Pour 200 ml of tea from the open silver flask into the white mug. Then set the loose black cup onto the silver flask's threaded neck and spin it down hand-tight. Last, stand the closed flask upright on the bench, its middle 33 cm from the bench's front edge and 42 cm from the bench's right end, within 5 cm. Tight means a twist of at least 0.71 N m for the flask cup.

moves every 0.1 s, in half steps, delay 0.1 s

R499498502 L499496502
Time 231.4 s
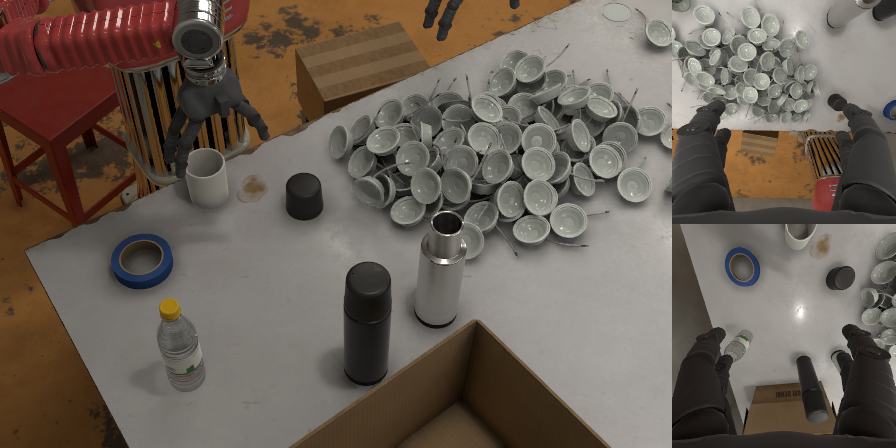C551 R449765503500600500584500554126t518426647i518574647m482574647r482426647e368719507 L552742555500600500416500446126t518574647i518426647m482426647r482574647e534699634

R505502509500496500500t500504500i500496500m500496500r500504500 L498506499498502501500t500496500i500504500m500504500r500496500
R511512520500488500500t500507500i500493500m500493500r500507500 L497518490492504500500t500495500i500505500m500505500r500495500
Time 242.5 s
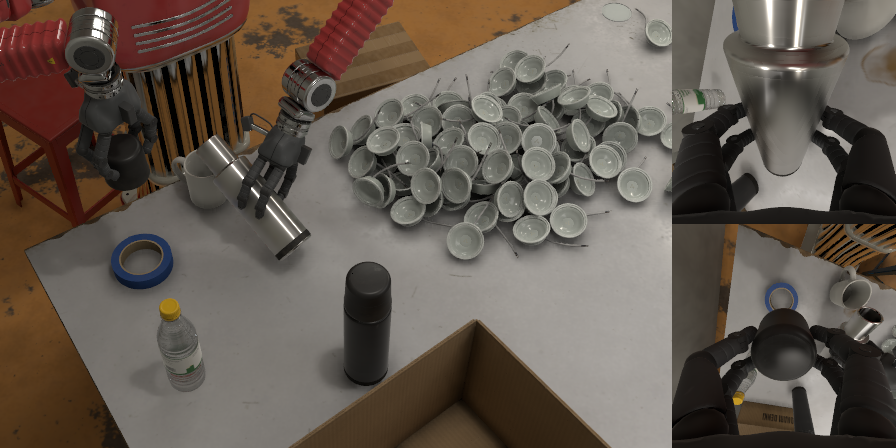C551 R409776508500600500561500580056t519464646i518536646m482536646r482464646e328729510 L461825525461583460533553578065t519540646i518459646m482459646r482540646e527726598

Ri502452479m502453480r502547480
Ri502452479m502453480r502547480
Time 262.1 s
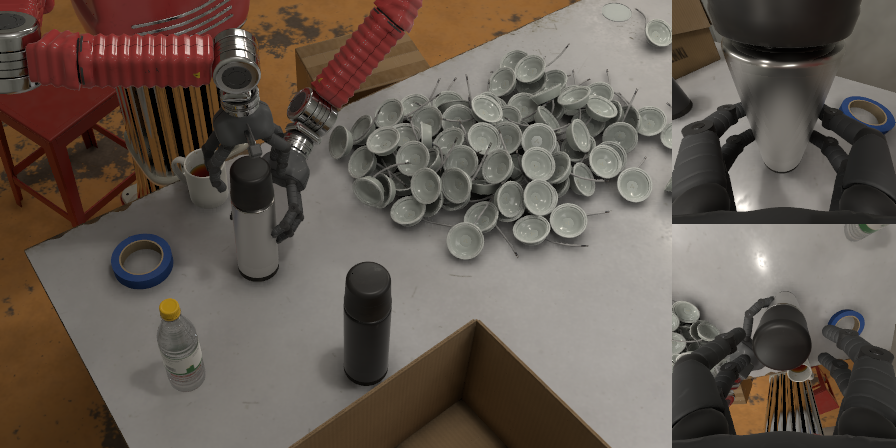C551 R459782509500600500406500466085t518450646i518551646m482550647r482449646e377718508 L460825511459537417410500545065t519539646i518458647m482460646r482537645e532749600

R468400490 L499500504i502551480m502548482r502455484
R438420477e441468505 L499492502i502551480m502548482r502455484
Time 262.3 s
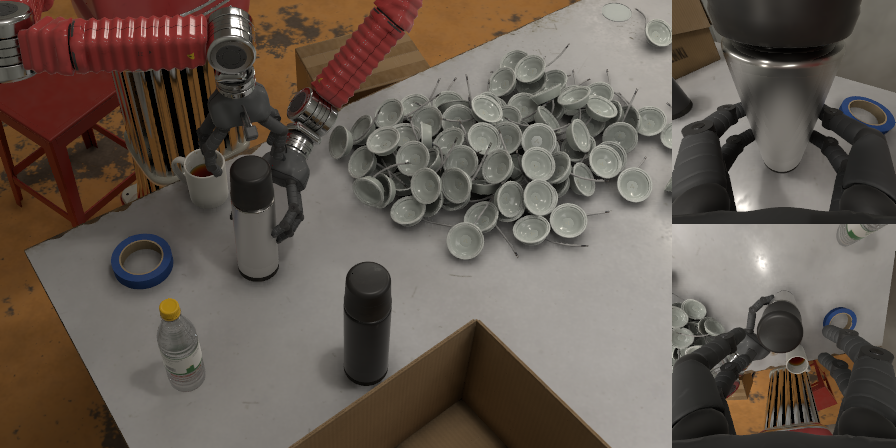C551 R458772509500600500406500466085t518450646i518551646m482550647r482449646e374714509 L460825511459537417410500545065t519539646i518458647m482460646r482537645e532749600

R411448468e418480501 L502476501i502551480m502548482r502455484
R395466464 L512456499i502551481m502548482r502455484
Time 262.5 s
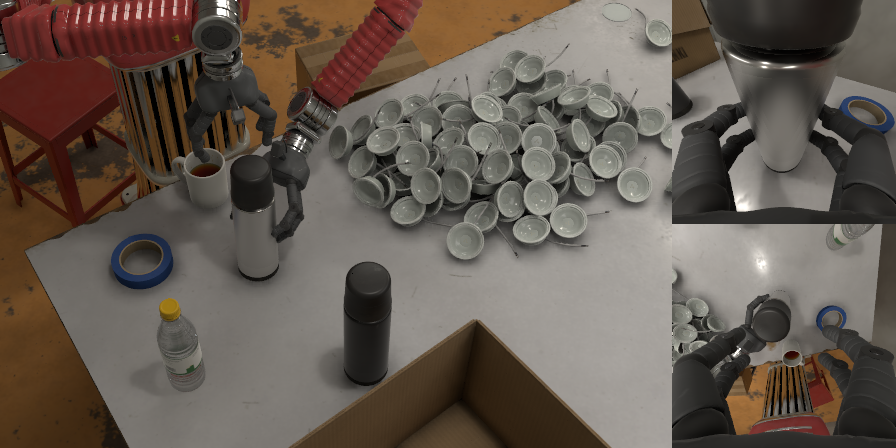C551 R451765506500600500406500466085t518450646i518551646m482550647r482449646e366712509 L460825511459538417411500545065t519539646i518458647m482460646r482537646e532748601

R393478464 L531446494t499466490i502551480m502548482r502455483
R402482468 L557462487i502551480m502548482r502455483
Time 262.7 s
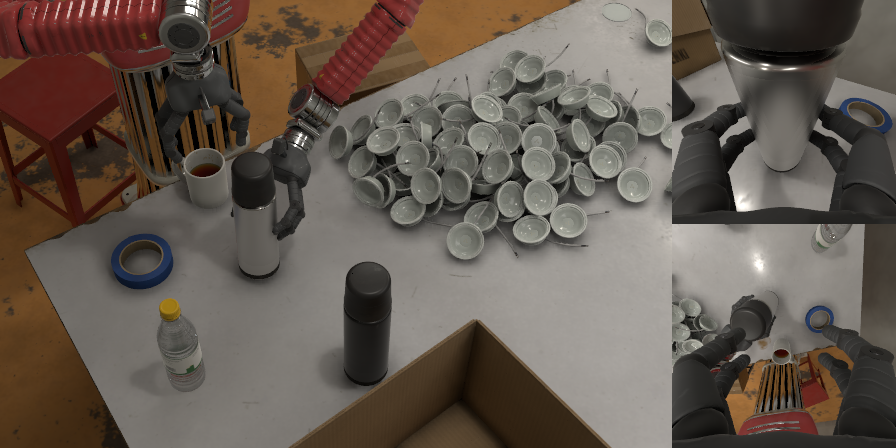C551 R440762501500600500406500466085t518450646i518551646m482550647r482449646e356713509 L462820511459538417411500545065t519539646i518458647m482460646r482537646e534744603

R420488474 L571486481i502551480m502548482r502455483
R443490480 L574504482i502551480m502548482r502455483
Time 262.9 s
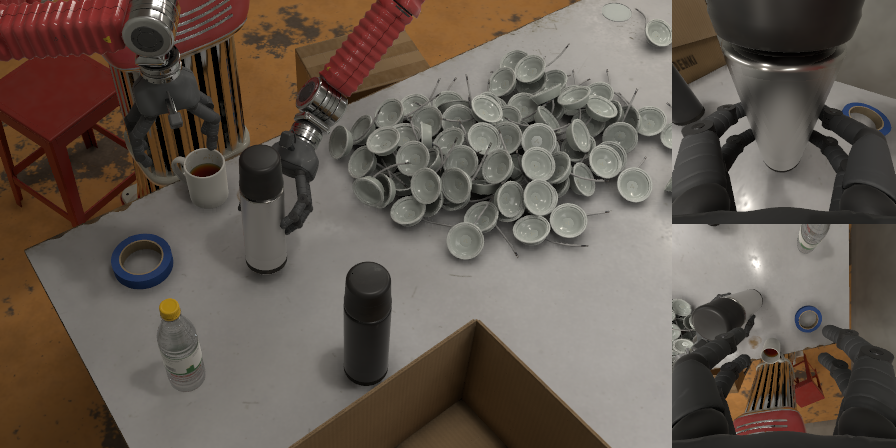C551 R430760498500600500406500466085t518450646i518551646m482550647r482449646e348714509 L468818509459538417411500545065t518539646i518458647m482460646r482537646e537745607

R464492489 L557516489i502551481m502548482r502455484
L530522496i502551481m502548482r502455484
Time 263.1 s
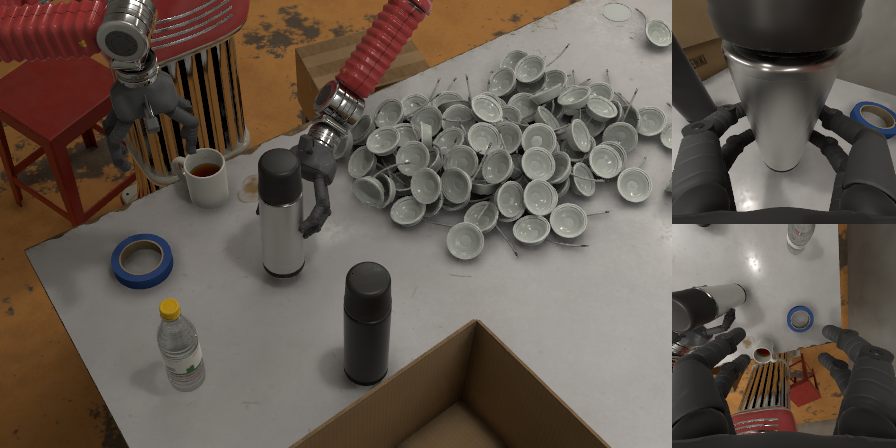C551 R425760496500600500406500466085t518450646i518551646m482550647r482449646e345715510 L476819507459538417411500545065t518539646i518458647m482460646r482537646e539750611

R494496502 L512526499i502551480m502548482r502455483
L502520501i502551480m502548482r502455483
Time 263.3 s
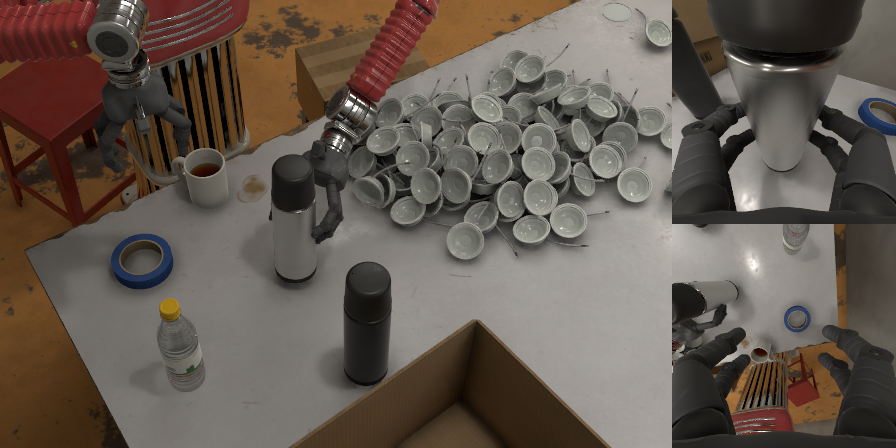C551 R424760496500600500406500466085t518450646i518551646m482550647r482449646e344715510 L478822507458538417411500545065t518539646i518458647m482460646r482537646e540754612

L501514502i502551480m502548482r502455483
L499504502i502551480m502548482r502455483
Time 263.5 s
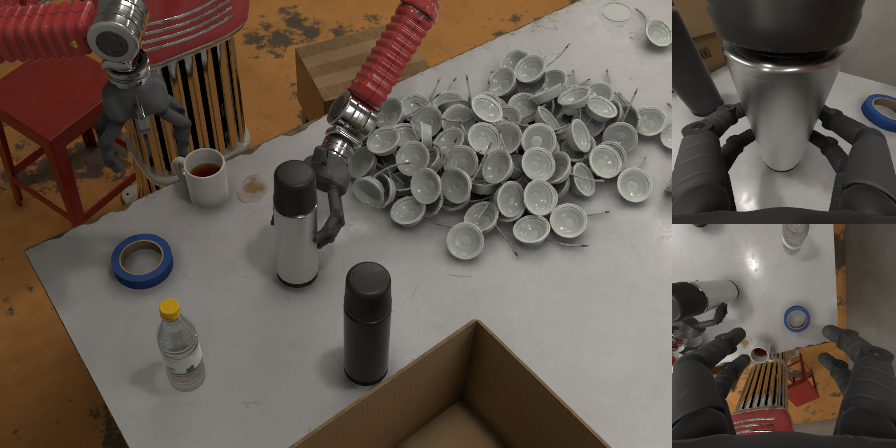C551 R424760495500600500406500466085t518450646i518551646m482550647r482449646e344715510 L479825507459538417411500545065t518539646i518458647m482460646r482537646e540756613

Li502551480m502548482r502455483
Li502551480m502548482r502455483
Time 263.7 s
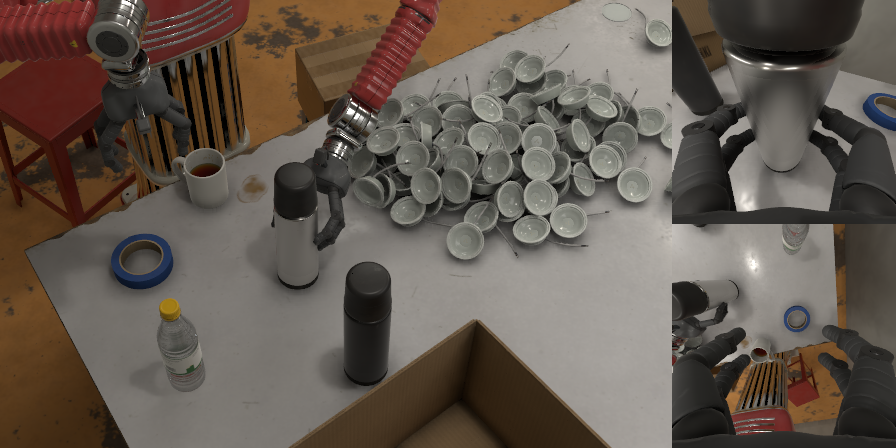C551 R424759496500600500406500466085t518450646i518551646m482550647r482449646e344715510 L479825507459537417410500545065t518539646i518458647m482460646r482537646e540756612

Li502551480m502548482r502455483
L499502502t500479496i501533492m501531493r501471493
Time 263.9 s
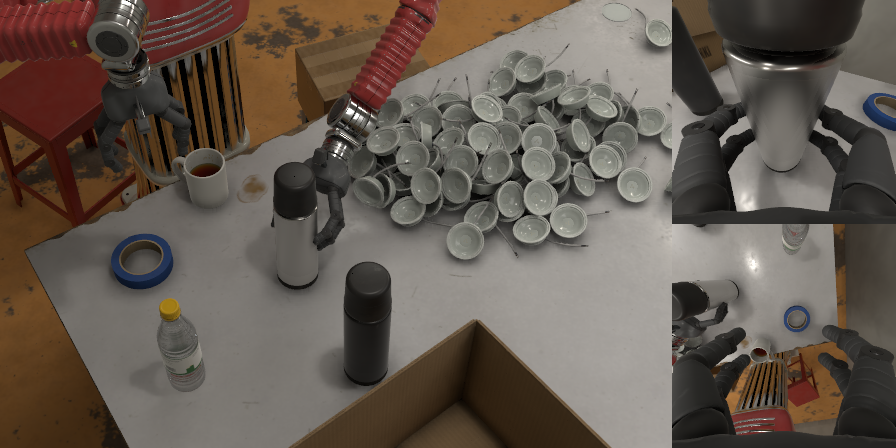C551 R424760495500600500406500466085t518450646i518551646m482550647r482449646e344715510 L479825507459538417410500545065t518539646i518458647m482460646r482537646e540756612

Lt500496500i500506500m500506500r500495500
Lt500501500i500499500m500499500r500500501
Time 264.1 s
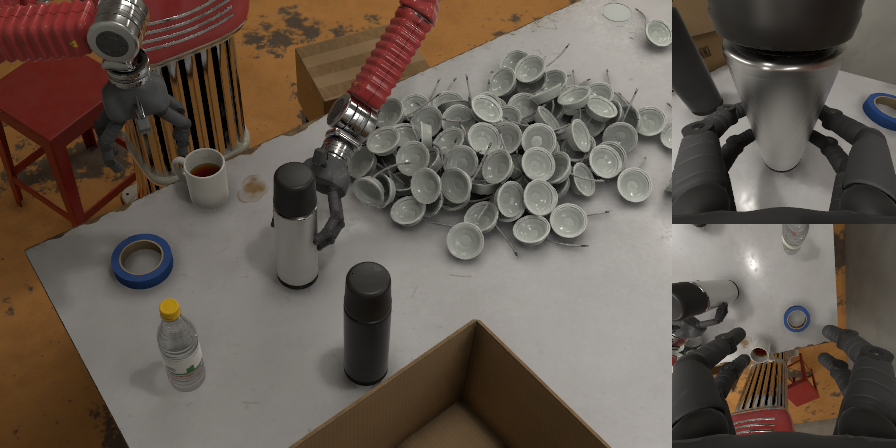C551 R424760496500600500406500466085t518450646i518551646m482550647r482449646e344715510 L479825506459537417410500545066t519539646i518458647m482459646r482537646e540756612

Lr500500499
L499500504r500500499
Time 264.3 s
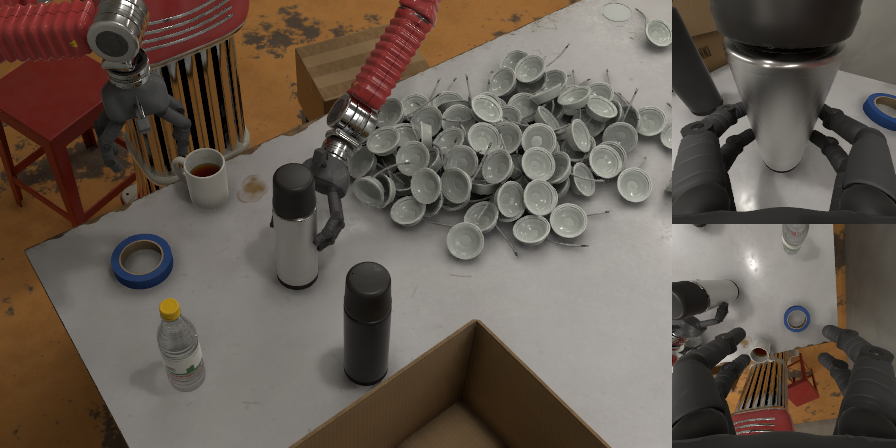C551 R424760496500600500406500466085t518450646i518551646m482550647r482449646e344715510 L479825506459538417410500545070t519541646i518456647m482458646r482539646e540756612

Lt500501500i500501500m500499500r500501500
Lt500504500i500497500m500496500r500504500
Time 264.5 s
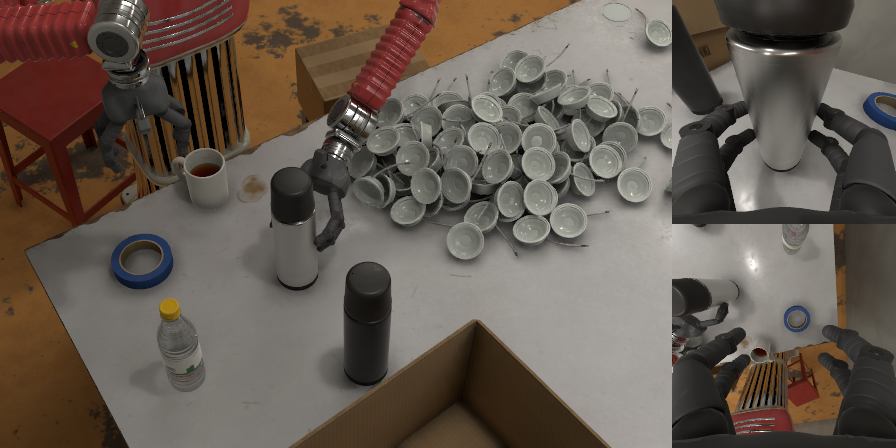C551 R424760496500600500406500466085t518450646i518551646m482550647r482449646e344715510 L479826507459538417410500545070t518541646i518455647m482458646r482538646e540756613

Lt500508500i500493500m500493500r500510501
Lt500510500i500489499m500490500r500512500
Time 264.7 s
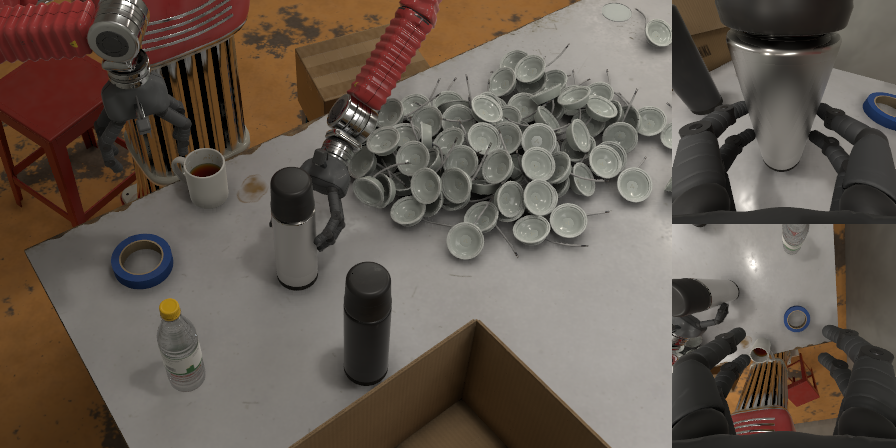C551 R424760496500600500406500466085t518450646i518551646m482550647r482449646e344715510 L479826507459538417410500545074t518544646i518454647m482456646r482540646e540756613

Lt500510500i500489499m500489500r500513500
Lt500507500i500493500r500509500
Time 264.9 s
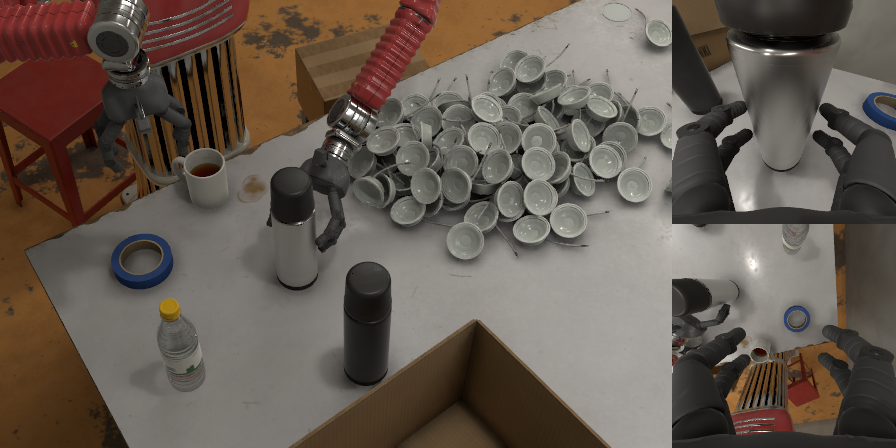C551 R424760496500600500406500466085t518450646i518551646m482550647r482449646e344715510 L479826507459538417410500545088t518550646i518447646m482450646r482548646e540756613

Li500498500r500506500
hold
